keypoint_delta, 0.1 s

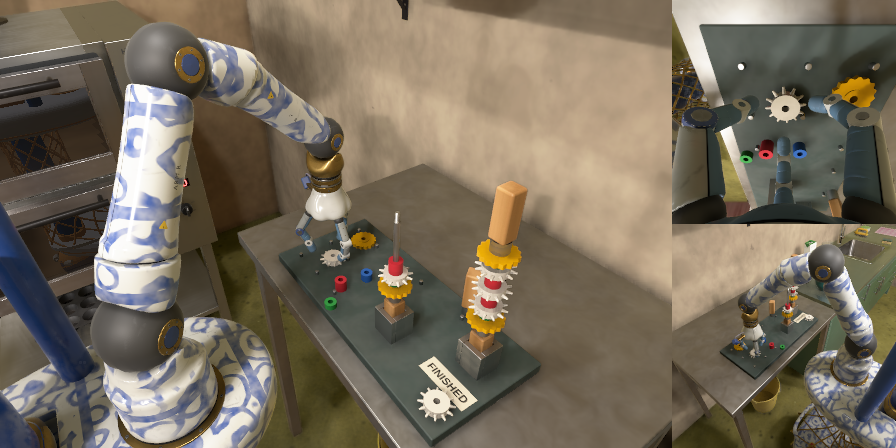R -42 596 753, 0 100 0, 100 0 3, 64, tips 0 -40 146, 35 20 146, -34 20 146. Base. Camera 661, -3 58 81, 100 5 0

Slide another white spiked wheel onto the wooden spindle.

R500503500500501506500501495t500500500i500500500m500500500 B500500500
